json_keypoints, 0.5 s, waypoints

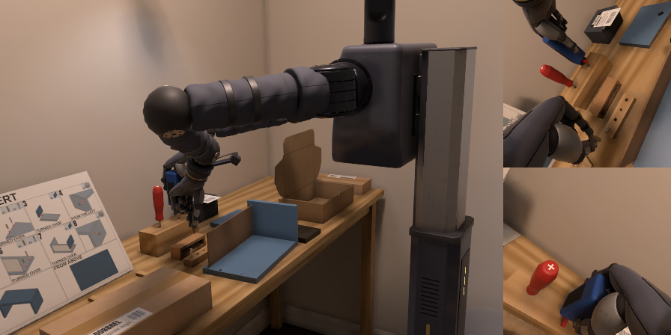R 647 98 162, 1 -1 -100, 100 3 1, 38, tips 15 19 125, 24 72 126, 6 73 125, -10 41 59, -22 41 54. L 472 227 130, -9 15 -98, -94 32 13, 0, tips 15 -37 124, 16 -55 126, 6 -44 67, -10 -41 59, -21 -40 54. Base. Camera -384 1145 569, 56 -79 -23, -82 -57 -4
{"right": {"points": [645.4, 98.5, 281.9, 618.0, 97.1, 161.5, 676.4, 98.6, 162.3], "thumb": [15.0, 18.9, 124.6], "index": [23.8, 72.2, 125.6], "middle": [6.4, 72.5, 125.4], "ring": [-10.2, 41.0, 59.2], "little": [-21.6, 41.1, 53.7]}, "left": {"points": [481.9, 208.7, 248.2, 462.3, 230.5, 131.4, 481.1, 224.1, 128.7], "thumb": [15.3, -36.8, 124.1], "index": [16.1, -55.4, 125.7], "middle": [6.4, -43.9, 66.7], "ring": [-10.3, -41.2, 58.9], "little": [-21.4, -40.3, 53.6]}, "base": [0.0, 0.0, 0.000]}

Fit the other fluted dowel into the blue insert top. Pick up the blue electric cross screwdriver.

{"right": {"points": [645.7, 98.3, 281.9, 625.5, 97.1, 161.6, 669.0, 98.2, 162.2], "thumb": [15.2, 25.3, 123.7], "index": [22.9, 68.6, 125.4], "middle": [6.4, 69.5, 124.3], "ring": [-10.4, 41.2, 59.1], "little": [-21.2, 41.1, 53.6]}, "left": {"points": [458.2, 230.7, 269.4, 436.0, 256.9, 154.0, 451.2, 243.9, 149.9], "thumb": [16.0, -43.0, 122.2], "index": [16.6, -50.2, 124.2], "middle": [6.3, -43.8, 66.4], "ring": [-10.5, -41.5, 58.5], "little": [-21.0, -40.2, 53.5]}}
